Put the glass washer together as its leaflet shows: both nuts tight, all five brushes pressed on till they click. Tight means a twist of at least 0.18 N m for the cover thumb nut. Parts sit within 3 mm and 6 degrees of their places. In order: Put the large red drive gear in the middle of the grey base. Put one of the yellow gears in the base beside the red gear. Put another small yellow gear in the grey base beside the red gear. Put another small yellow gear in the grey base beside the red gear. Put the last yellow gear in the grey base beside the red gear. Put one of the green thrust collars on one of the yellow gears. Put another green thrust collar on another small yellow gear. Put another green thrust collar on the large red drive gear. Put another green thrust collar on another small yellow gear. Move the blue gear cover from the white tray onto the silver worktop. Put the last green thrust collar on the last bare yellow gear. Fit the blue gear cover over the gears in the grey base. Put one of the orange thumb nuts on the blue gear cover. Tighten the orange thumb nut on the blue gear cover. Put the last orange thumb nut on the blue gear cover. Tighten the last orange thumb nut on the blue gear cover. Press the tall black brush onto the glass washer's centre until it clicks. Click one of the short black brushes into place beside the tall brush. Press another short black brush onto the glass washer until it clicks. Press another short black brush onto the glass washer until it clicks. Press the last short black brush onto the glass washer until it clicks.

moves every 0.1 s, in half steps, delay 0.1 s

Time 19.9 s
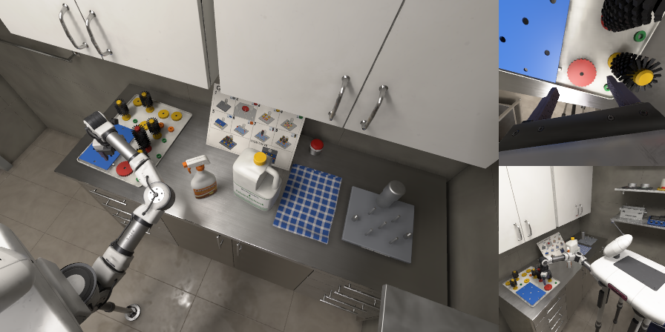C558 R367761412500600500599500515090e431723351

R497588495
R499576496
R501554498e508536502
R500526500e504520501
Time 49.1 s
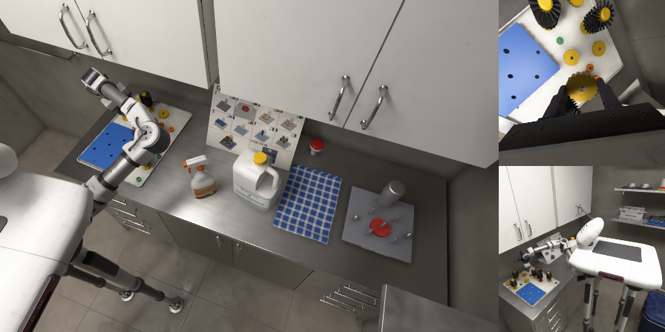C558 R375738464525593526566464566054e428687385

R561480467516536502500
R561480467516536502500
R561480467516536502500
R563480468515536504500
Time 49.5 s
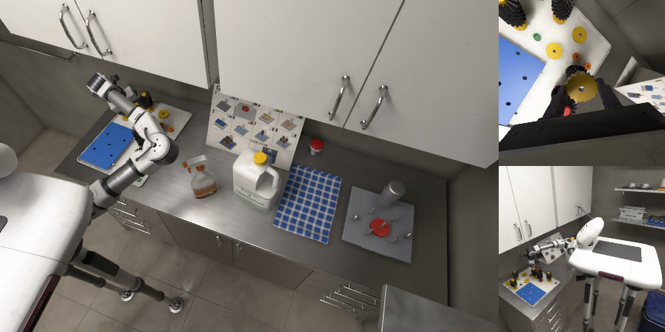C558 R389734456531590530582459539054e436688375

R563480468515536504500
R564480466518536503500
R562480465518536503500
R562480465516536502500
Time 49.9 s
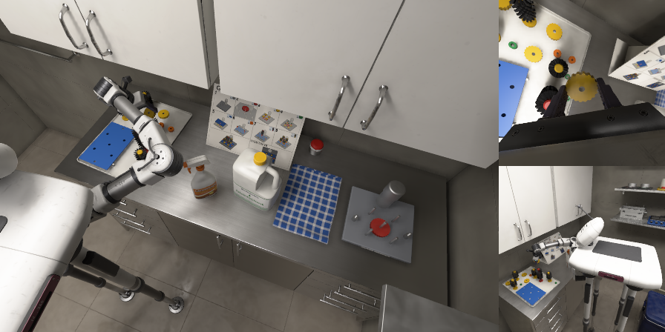C558 R400730450535588532589458516054e441687363

R563480468516536502500
R563482468518536503500
R563480468518536503500
R563480468520534503500
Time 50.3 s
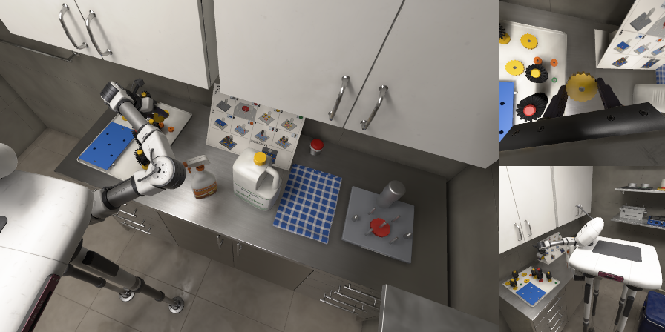C558 R414726443543584533590460484054e445686352

R564480470520532503500
R565480475522532504500
R565480477524532505500
R565480477526532503500
